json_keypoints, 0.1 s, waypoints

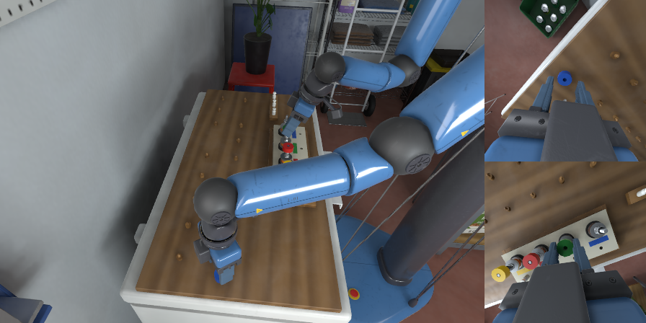R 453 -34 130, 33 -7 -94, -23 -97 0, 31. L 601 401 69, 0 1 -100, 56 -83 0, 45. Base. Camera 541 684 654, 5 -72 -69, -100 -10 2
{"right": {"points": [413.2, -25.5, 242.5, 458.8, -9.8, 129.8, 447.1, -59.1, 129.6]}, "left": {"points": [600.7, 399.9, 189.3, 619.2, 373.9, 69.1, 582.8, 427.3, 69.4]}, "base": [0.0, 0.0, 0.000]}

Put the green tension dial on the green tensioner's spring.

{"right": {"points": [413.1, -24.9, 238.9, 458.1, -12.6, 126.1, 447.9, -56.2, 126.1]}, "left": {"points": [601.3, 399.9, 189.3, 619.7, 374.0, 69.1, 583.6, 427.6, 69.4]}, "base": [0.2, 0.1, 0.001]}
